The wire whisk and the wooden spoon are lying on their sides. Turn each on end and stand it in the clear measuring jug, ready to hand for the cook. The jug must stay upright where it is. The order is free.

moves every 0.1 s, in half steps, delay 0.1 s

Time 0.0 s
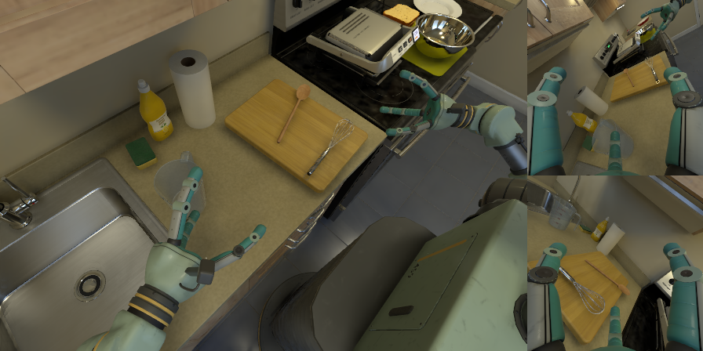C559 R591623381403507523522485596142t500418647i571541647m429541647e687642314 L485604297539514591590513459142t500582647i571459647m429459647e467653203

R500498498 L500498498
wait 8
Rt500501500i499500500m501500500
R496496499t500509500i492496500m508496500
R490496500t500512500i490494500m510494500
Rt500511500i491494500m509494500
R494498499t500508499i491495499m509495499
Rt500506500i491495500m509495500
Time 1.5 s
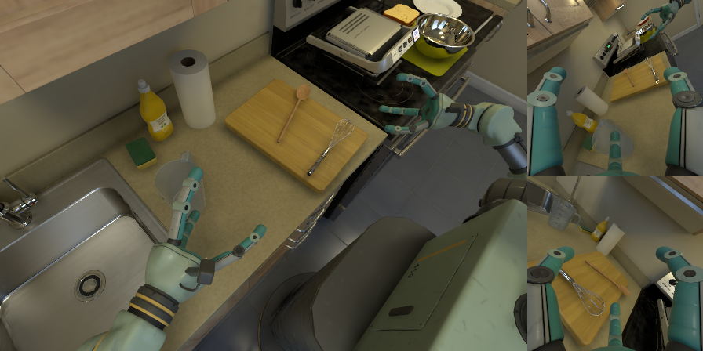C559 R590623382403507523522485596122t500431647i560534647m440534647e687642316 L485604297539514591590513459142t500582647i571459647m429459647e468653203

Rt500505500i491495500m509495500
Rt500506500i490494500m510494500
Rt500507500i490494500m510494500
Rt500508500i490494500m510494500
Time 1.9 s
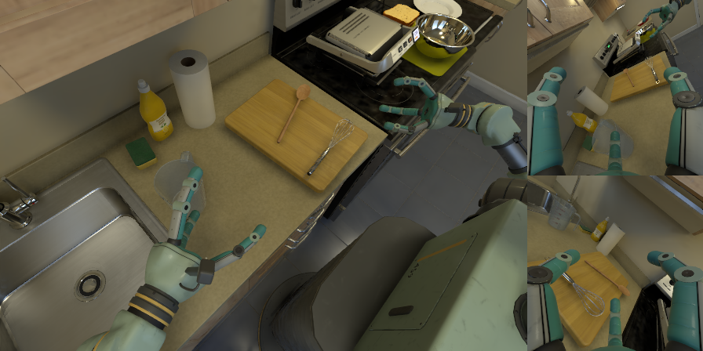C559 R590623382403507523522485596099t500439647i548528647m452528647e687642315 L485604297539514591590513459142t500582647i571459647m429459647e468653203

Rt500508500i490494497m510494497
R501496496t500508500i490494493m510494493
R501494496t500508500i490494490m510494490
Rt500509500i489494489m511494489
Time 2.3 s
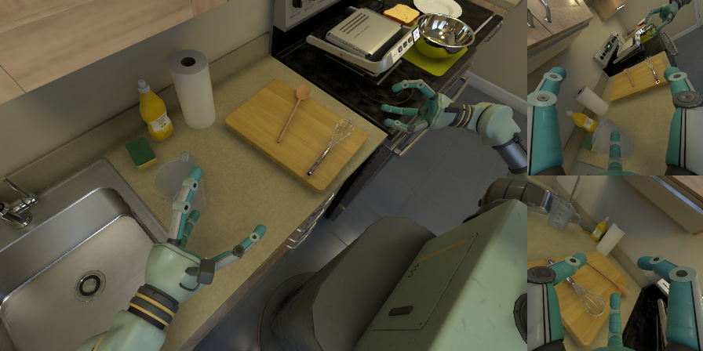C559 R590623382403507523522485596071t500449647i535520642m465520642e687642315 L485604297539514591590513459142t500582647i571459647m429459647e468653203

Rt500512493i490494492m510494492
Rt500512490i492496496m508496496
Rt500512488i498499499m502499499
Rt500511492i498499500m502499500
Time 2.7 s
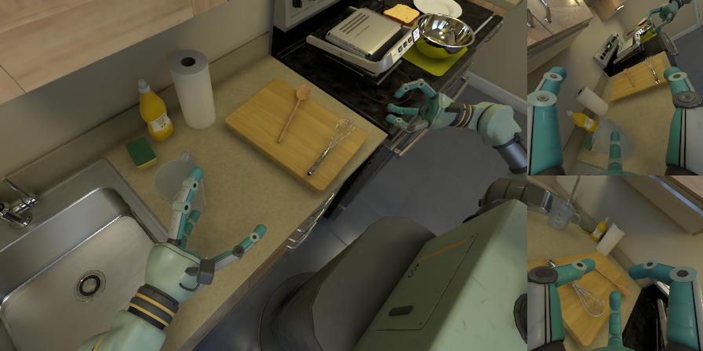C559 R590623382403507523522485596044t500464639i523514633m477514633e687642316 L485604297539514591590513459142t500582647i571459647m429459647e468653203

Rt500508496
R500498498t500502501i498499499m502499499
R496500497502498500500t500497503i493496497m507496497
R490504498502496500500t500498499i500499500m500499500
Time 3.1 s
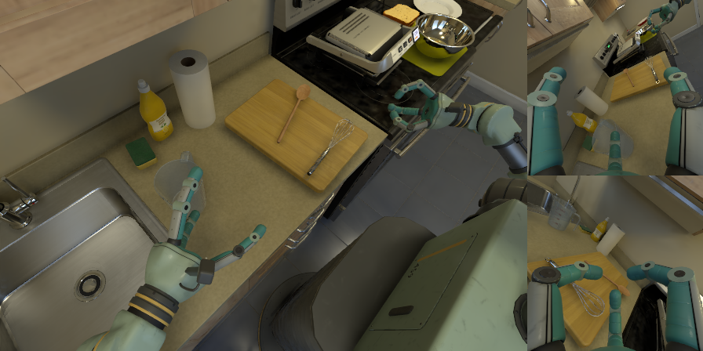C559 R590623382403507523522485596037t500472634i522513632m478513632e687642316 L485604297539514591590513459142t500582647i571459647m429459647e468653203

R482508496502494500500t500504498
R474510497502490498500m497502501e483514525
R464514495504488499500t500503499e477518532
R456516495507486497500i500501500e471522539
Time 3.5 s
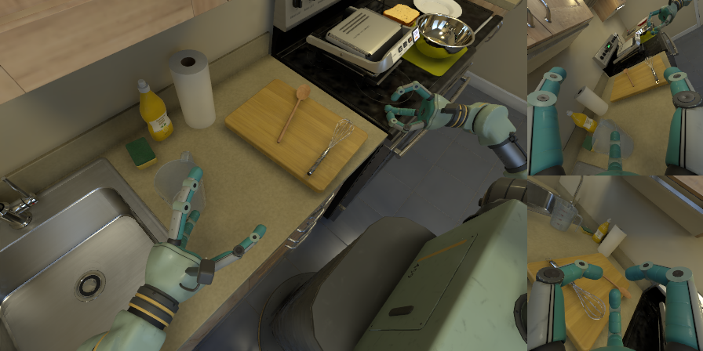C559 R587625381402507519518484597034t500474633i522512633m478512632e685644319 L485604297539514591590513459142t500582647i571459647m429459647e468653203

R451520492507482497500e469522543
R443520490509480496500e463522550
R437522487509476496500e458520555
R429522485511476494500e455520560
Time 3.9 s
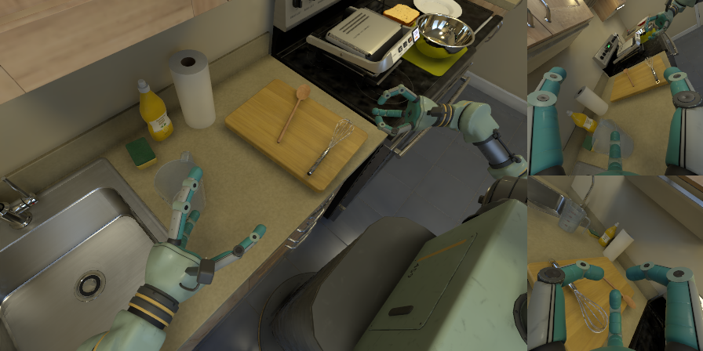C559 R578628380401508510508480598035t500474633i522513633m478513632e679648326 L485604297539514591590513459142t500582647i571459647m429459647e467653203

R426524483514472493500e450516565
R422524480516470491500e447512569
R419524475519468490500e442508572
R417524468519468488500e440506573
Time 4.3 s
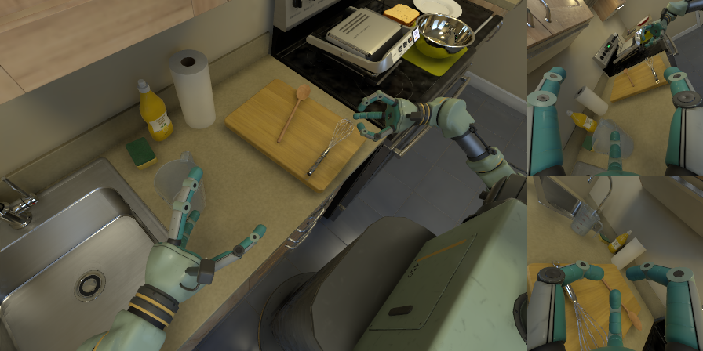C559 R566633377401511494491472596035t500474633i522513633m478513632e671651337 L485604297539514591590513459142t500582647i571459647m429459647e468653203

R416526460518468483500e434506572
R416528452519468479500e430502571
R418526450519468475500e428496573
R424526452522470474500e426490572
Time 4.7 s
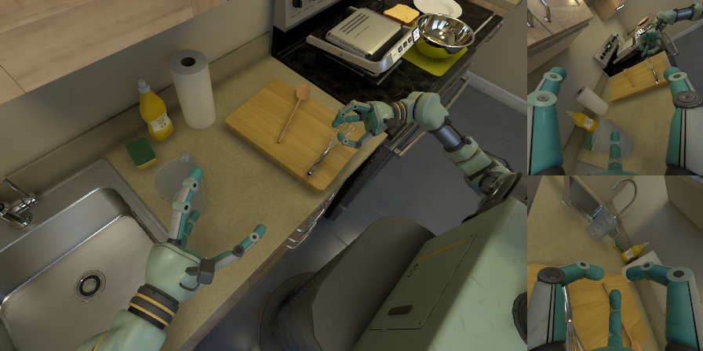C559 R550638369406524476468463588035t500474633i522513633m478513632e660651348 L485604297539514591590513459142t500582647i571459647m429459647e468653203

R429526457526470471500e426484572
R436528462529474469500e424476572
R443526470533476468500
R449526479535478468500
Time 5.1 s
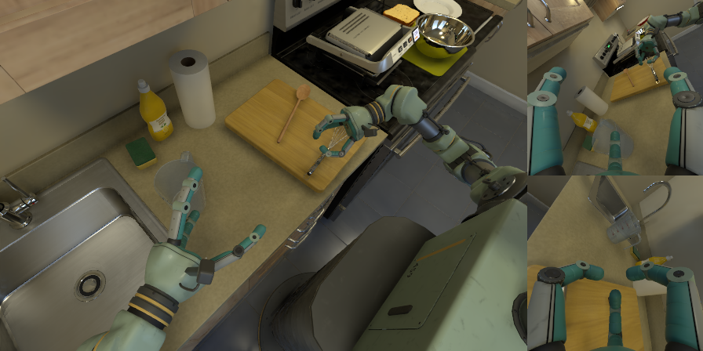C559 R540643363415541468451458577035t500474633i522513633m478513632e648648360 L485604297539514591590513459142t500582647i571459647m429459647e468653203

R457522489537482467500
R464520499539484467500e432448563
R471516510543490468500e439442559
R478512520545492469500e444438554
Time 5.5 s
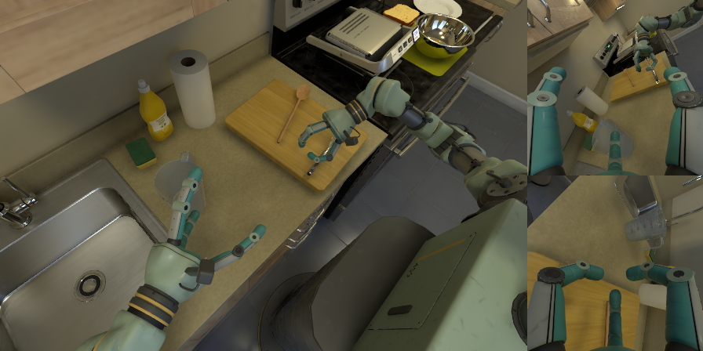C559 R533648362428562470435454561035t500474633i522513633m478513632e637640370 L485604297539514591590513459142t500582647i571459647m429459647e468653203

R483508531547496471500e447436548
R490502539547498471500e450434545
R494496548546500473500e457434540 L503498496
R499490553546504475500e462436535
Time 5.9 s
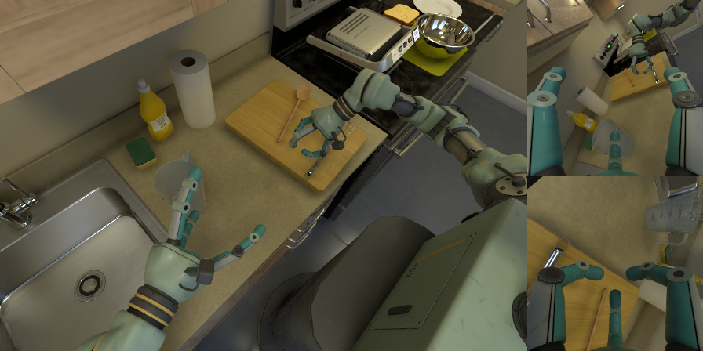C559 R530651368441579487426452547035t500474633i522513633m478513632e629630378 L485604297539514591590513459142t500582647i571459647m429459647e468653203

R503484556544506476500e465432532
R505478556543508480500e470438526
R507474557541508482500e473438523
R509470557540508484500e478446518
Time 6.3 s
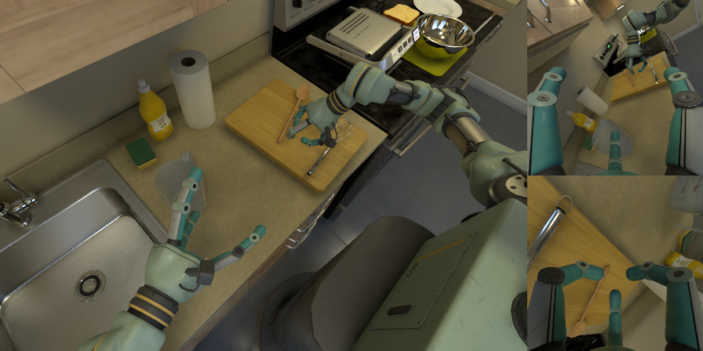C559 R530649378451587510421451537035t500474633i522513633m478513632e625619382 L485604297539514591590513459142t500582647i571459647m429459647e468653203

R511468555538508485500e483450515
R512468551533508488500e487454512
R513468546529508490500e492458511
R512470539526508493500e488460508
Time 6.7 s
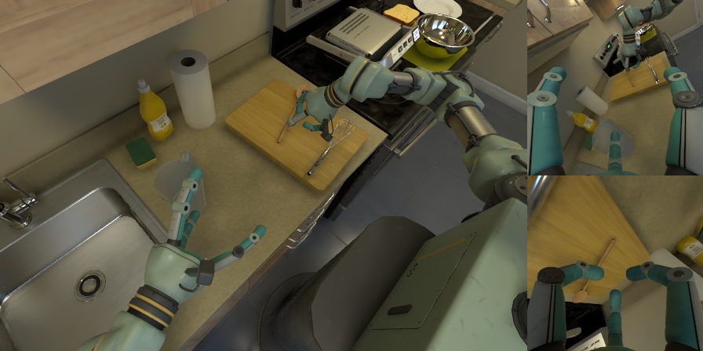C559 R532644389460586532418451530035t500474633i522513633m478513632e623611384 L485604297539514591590513459142t500582647i571459647m429459647e468653203

R512472533522508494500e493468507
R509476526519506496500e493474505
R508480520513504497500
R505486513509502496500
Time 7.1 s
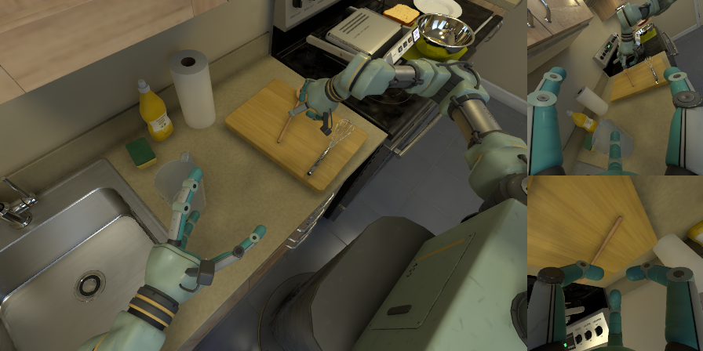C559 R534640394463583542418450527035t500474633i522513633m478513632e622606385 L485604297539514591590513459142t500582647i571459647m429459647e468653203

R505492505504502499500
R502496500
hold
hold
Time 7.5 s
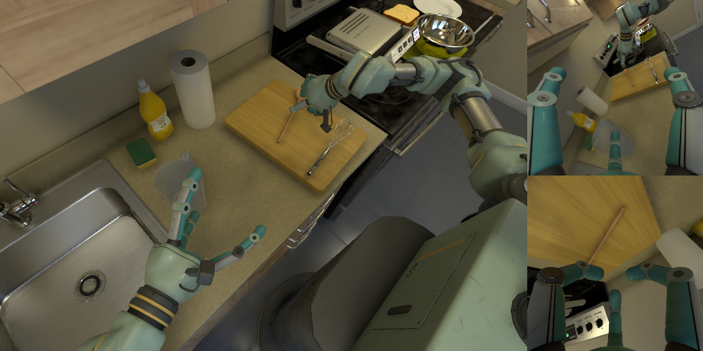C559 R534639396465582545418450527035t500474633i522513633m478513632e622605385 L485604297539514591590513459142t500582647i571459647m429459647e468653203

R497504504498500498500
R492512511495500495500
R485526521484500487500
R480540528474500478500
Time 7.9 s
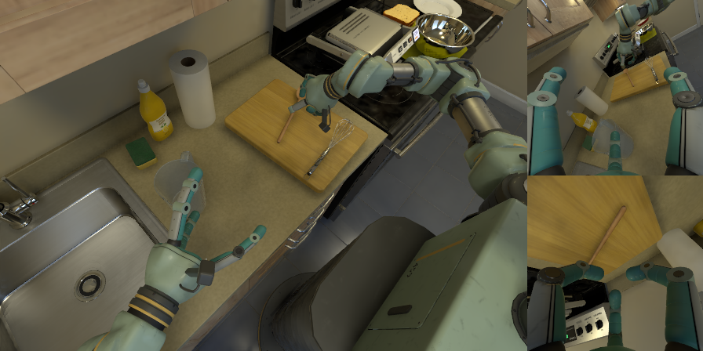C559 R533641397467584543416453528035t500474633i522513633m478513632e620606386 L485604297539514591590513459142t500582647i571459647m429459647e468653203

R474560536459500469500
R470576539452500464500
R472586535450500463500
R475588530458498467500
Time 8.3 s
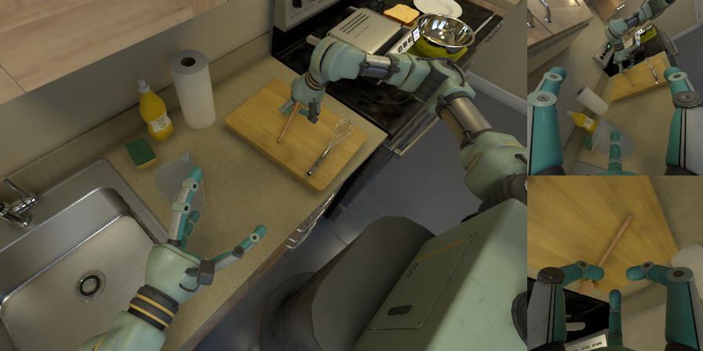C559 R529653403485597520410478537035t500474633i522513633m478513632e608607386 L485604297539514591590513459142t500582647i571459647m429459647e468653203

R486584520472500478500
R492574511484500487500
R499556504
R502538500
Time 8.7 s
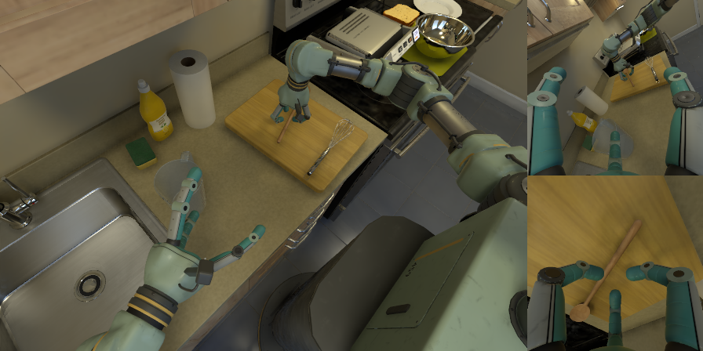C559 R527667405495600507408493538035t500474633i522513633m478513632e598611384 L485604297539514591590513459142t500582647i571459647m429459647e468653203

R502520500
hold
hold
hold
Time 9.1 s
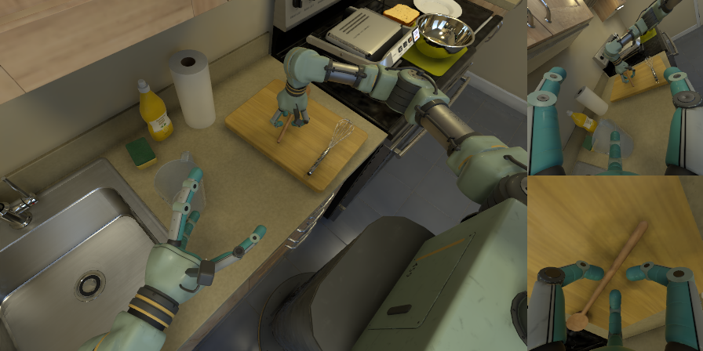C559 R527669405495600507408493538035t500474633i522513633m478513632e598613383 L485604297539514591590513459142t500582647i571459647m429459647e468653203

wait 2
R502500498
R502506498
R502510498500500502500
R502512498
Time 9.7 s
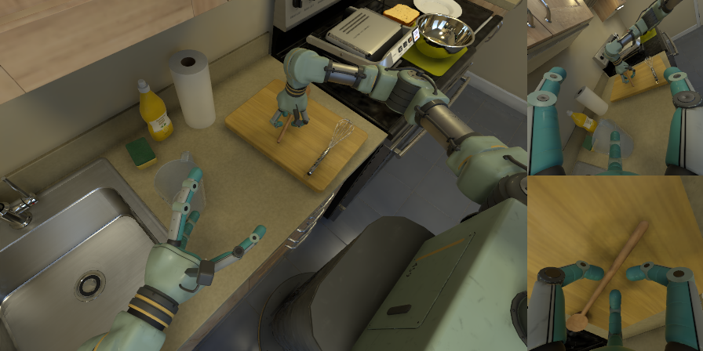C559 R527671405495600507408493538035t500474633i522513633m478513632e598614383 L485604297539514591590513459142t500582647i571459647m429459647e468653203

R502512498
R502512498
R502514498
R500512498
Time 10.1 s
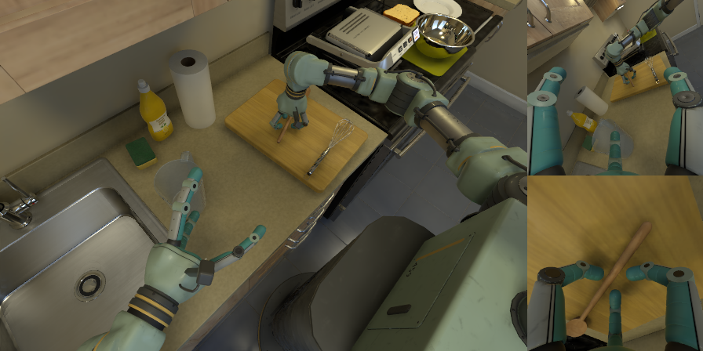C559 R527673405494600507408492539035t500474633i522513633m478513632e599615383 L485604297539514591590513459142t500582647i571459647m429459647e468653203

R500512498
R500512498
R502510498
R502496498
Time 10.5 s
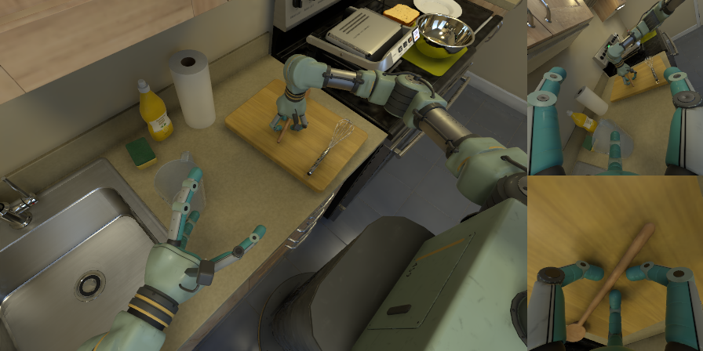C559 R527675405494600507408492539035t500475632i522513633m478513632e598616383 L485604297539514591590513459142t500582647i571459647m429459647e468653203

Rt500500501
hold
hold
hold
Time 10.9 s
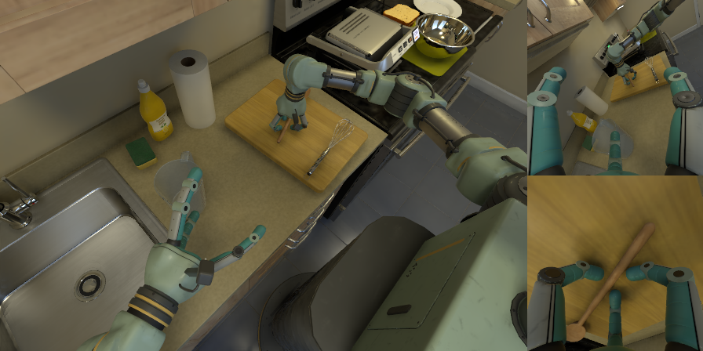C559 R527674405495600507408492538035t500475632i522513633m478513632e598616383 L485604297539514591590513459142t500582647i571459647m429459647e468653203

hold
R502498498t500502500i498499500m502499500
R502500498t500505500i496497500m504497500
hold
Rt500504500i496497500m504497500
Rt500503500i496498500m504498500
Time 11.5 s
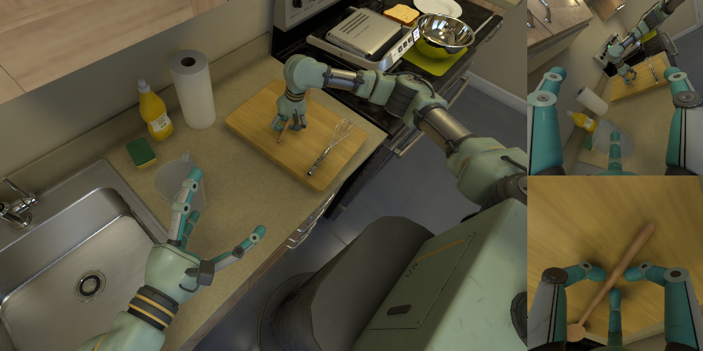C559 R527675405494600507408492539026t500479632i518510633m481511632e598616383 L485604297539514591590513459142t500582647i571459647m429459647e468653203

Rt500503500i496498500m504498500
Rt500503500i496498500m504498500
Rt500503500i496497500m504498500
Rt500499500i500499500m504498500
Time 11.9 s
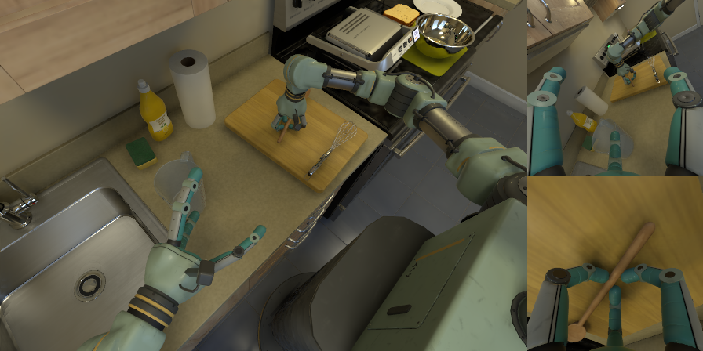C559 R527675405494600507408492539017t500483632i514508633m486508633e598616383 L485604297539514591590513459142t500582647i571459647m429459647e468653203

Rt500501499i497498498m502498498
Rt500505497i493495494m506496495
Rt500509494i488493490m510493491
Rt500509494i490493492
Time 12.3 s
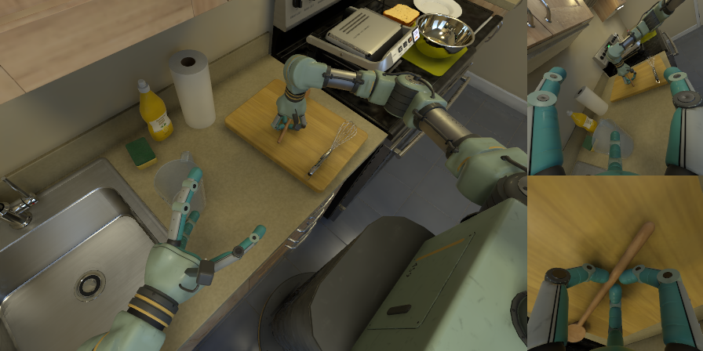C559 R527675405494600507408492538011t500483632i510507630m490507630e598616383 L485604297539514591590513459142t500582647i571459647m429459647e468653203

Rt500510495i491493494m509493494
hold
hold
R502486498m507493493
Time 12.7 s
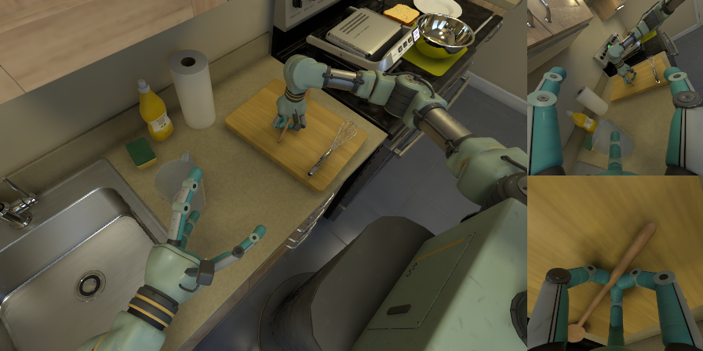C559 R527675405494600507408492538007t500484631i506507630m493507630e598616383 L485604297539514591590513459142t500582647i571459647m429459647e468653203

R503470496
R502446492
R502426482501502504500
R492404468500510512500
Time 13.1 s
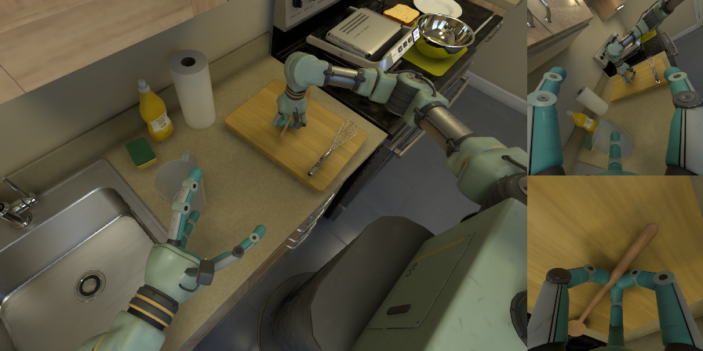C559 R527670405494600507408492539007t500484631i506507630m493507630e599613384 L485604297539514591590513459142t500582647i571459647m429459647e468653203

R482388451499520522500
R463376433497532534500
R449374422493540545500
R434376415489542551500
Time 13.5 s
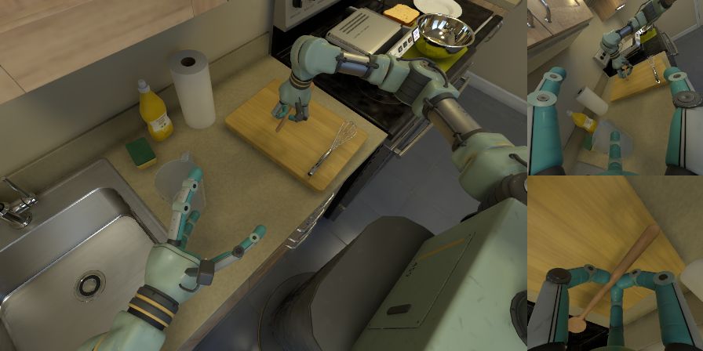C559 R523652397482598508415480549007t500484631i506507630m493507630e603604386 L485604297539514591590513459142t500582647i571459647m429459647e468653203

R426380413485542552500
R419384410483540552500
R413388408482538549500
R407392407480536549500e446488493
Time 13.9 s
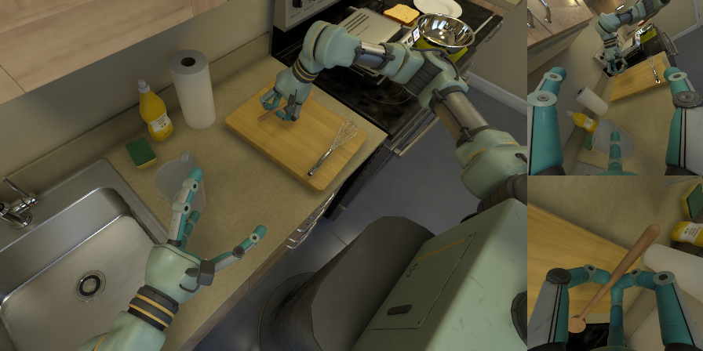C559 R509633383456589508438463569007t500484631i506507630m493507630e602599386 L485604297539514591590513459142t500582647i571459647m429459647e468653203

R403396406476534548500
R401400408474532548500
R396406409474530548500
R394410409472528547500
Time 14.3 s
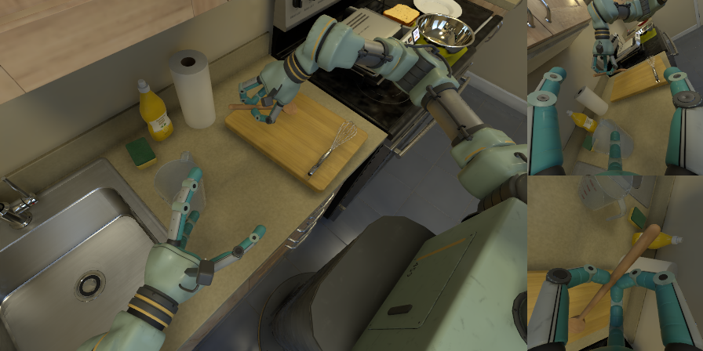C559 R493616368435576508464460584007t500484631i506507630m493507630e591597384 L485604297539514591590513459142t500582647i571459647m429459647e468653202

R390414410470526547500
R386418409467524548500
R383424412466522548500
R381430414463520550500i494492493
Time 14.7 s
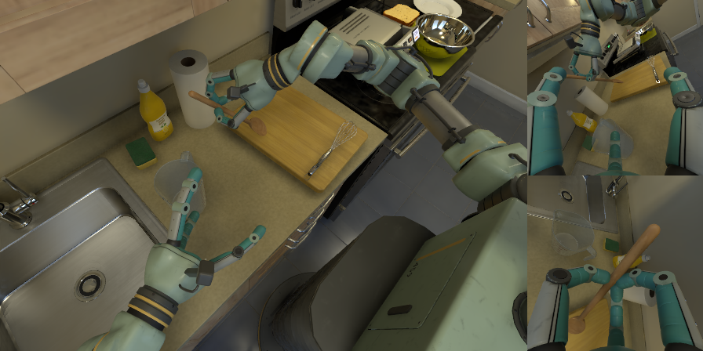C559 R473601353419558508487469594007t500484631i506507630m493507630e575598378 L485604297539514591590513459142t500582647i571459647m429459647e468653202

R380438418464518548500
R384446427467514542500
R393458437475510534500
R406468450483506525500
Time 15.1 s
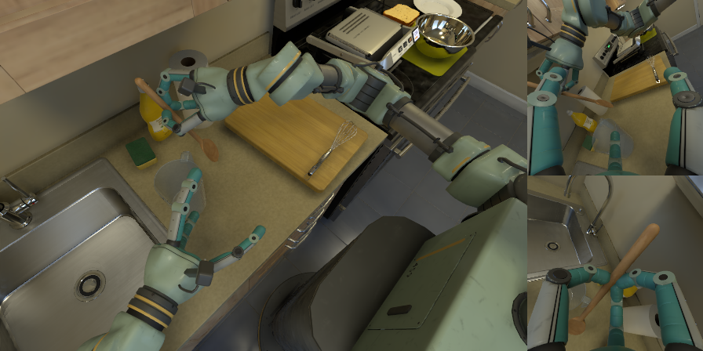C559 R453591340407537506502488599007t500484631i506507629m493507630e557604368 L484604297539514591590513459142t500582647i571459647m429459647e468653202

R422480461489504516500
R444488474
R462492484
hold
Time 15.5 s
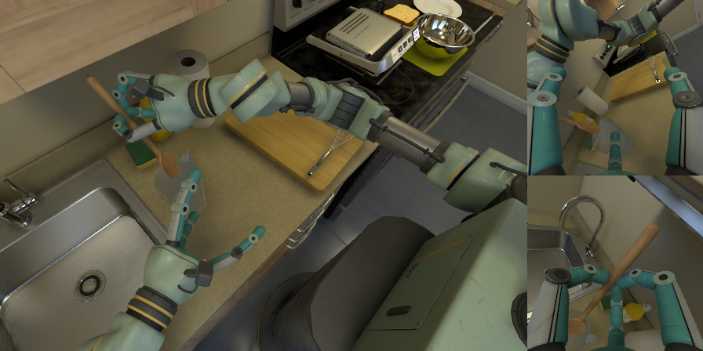C559 R439588334405530506505495600007t500484631i506507629m493507630e548605359 L484604296539514591590513459142t500582647i571459647m429459647e468652203

R495496497
R502496498
hold
hold
Ri495491493m506492492
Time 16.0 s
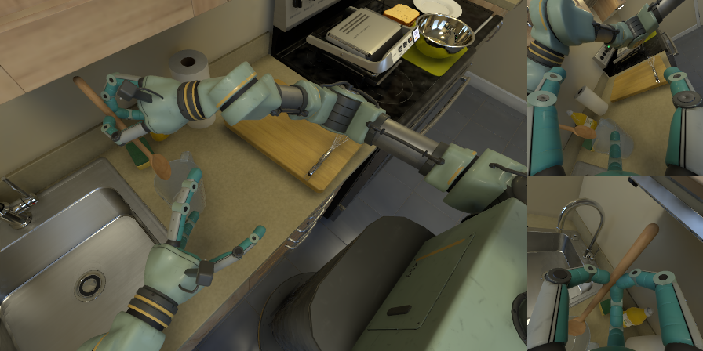C559 R437588333405529506505495600007t500484631i506507629m493507630e547605358 L485604296539514591590513459142t500582647i571459647m429459647e468653203

hold
R508496502
hold
hold
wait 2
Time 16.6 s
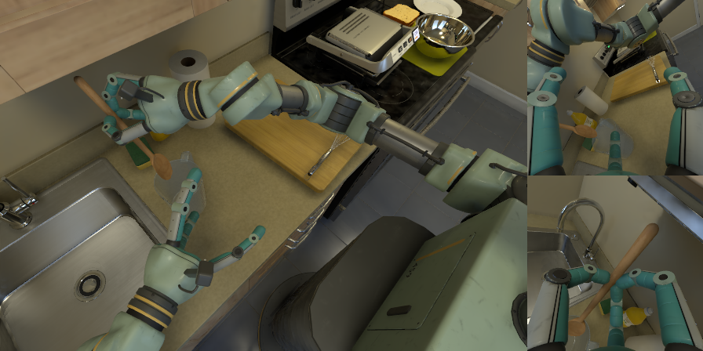C559 R438587333405529506505495600007t500484631i506507629m493507630e548605359 L485604297539514591590513459142t500582647i571459647m429459647e468653203

R502506500500500502500
R500520500
R500546500501500504500
R502572500503500505500
R504594499503500507500
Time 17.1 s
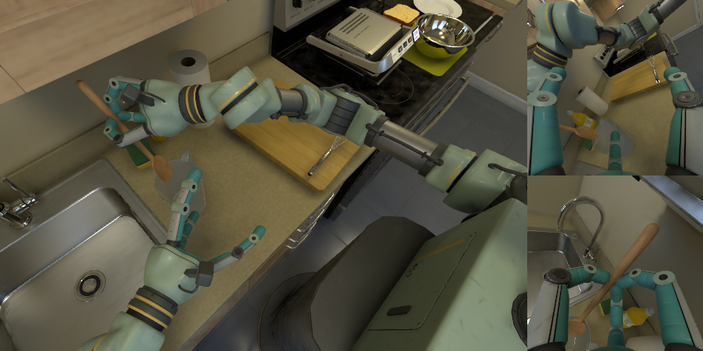C559 R437594333404528506505495600007t500484631i506507629m493507630e548611358 L484604296539514591590513459142t500582647i571459647m429459647e468653203

R507606497e524586495
R507610497
R506610499
R504602499
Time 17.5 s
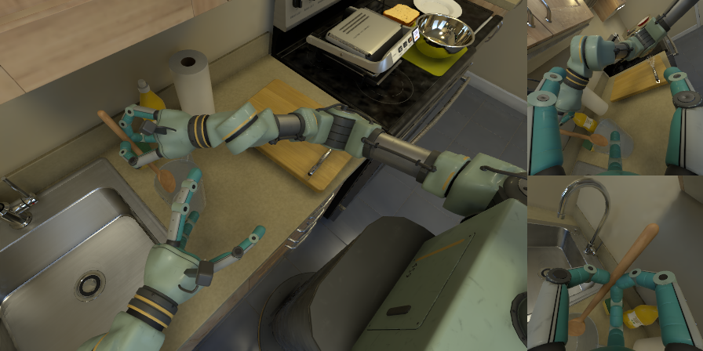C559 R437609333404526507505494600007t500484631i506507629m493507630e552625357 L485604297539514591590513459142t500582647i571459647m429459647e467653203

R504590499
R504570499e517544487
R504552499e514528493
R504534501
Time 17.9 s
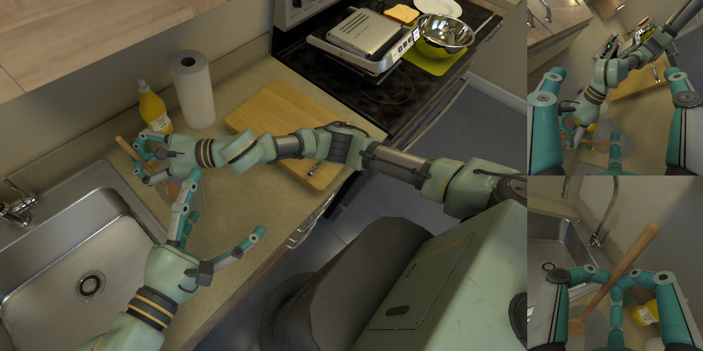C559 R437624333404526506505494600007t500484631i506507629m493507630e556634355 L484604296539514591590513459142t500582647i571459647m429459647e468653203

R504522501
R504512501
hold
hold
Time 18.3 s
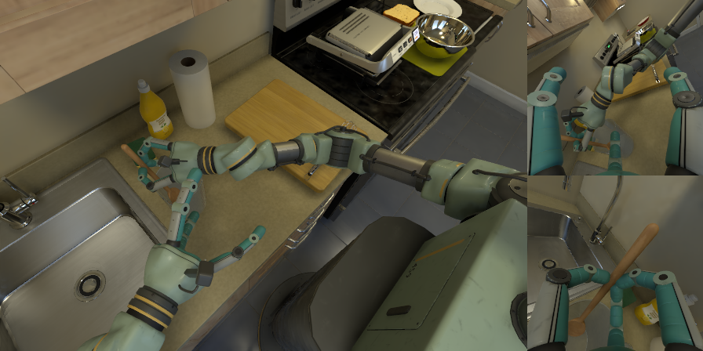C559 R438629333404526506505494600007t500484631i506507629m493507630e556636354 L485604297539514591590513459142t500582647i571459647m429459647e468653203

hold
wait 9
R504496499t500507497i496494496m505494495 Lt500496500i496502500m504502500
Rt500502499i499497499m502498499 Lt500488500i489506500m511506500
R506494499t500499500i501500500m499500500 Lt500488500i490506500m510506500
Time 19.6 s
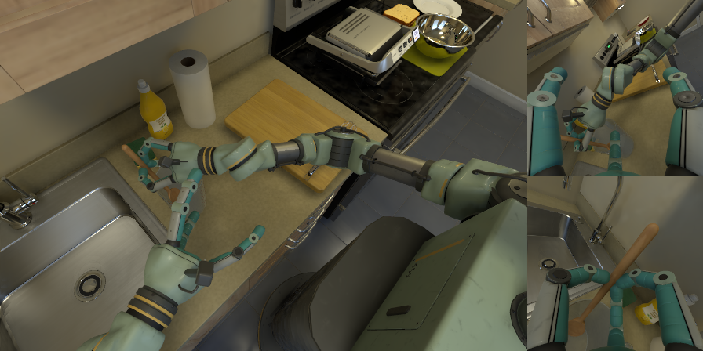C559 R438629333404526506505494600007t500483632i506507630m493507630e556636354 L485604297539514591590513459137t500577647i566462647m434462647e468653203

R508494500t500498500i502501500m497501500 Lt500490500i491506500m509506500
R518490500t500497500i503502500m497502500 Lt500494500i491506500m509506500
R529486500t500496499i504502500m496502500 Lt500495500i490505500m510505500
R546480497t500489500i514507501m487506501 Lt500495500i490505500m510505500
